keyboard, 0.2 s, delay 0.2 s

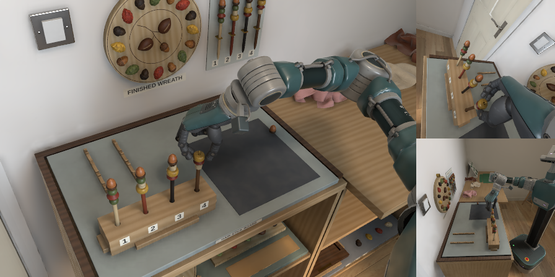R 13 599 615, 0 100 0, -97 0 23, 25, tips 14 27 125, 24 68 126, 7 67 125, -10 43 56, -22 42 51. Base. Camera 785, 3 67 74, 100 -5 0

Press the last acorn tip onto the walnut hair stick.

> d2 r24 w2 x1 middle 0 1 0 ring 0 0 -1 little 1 -2 4
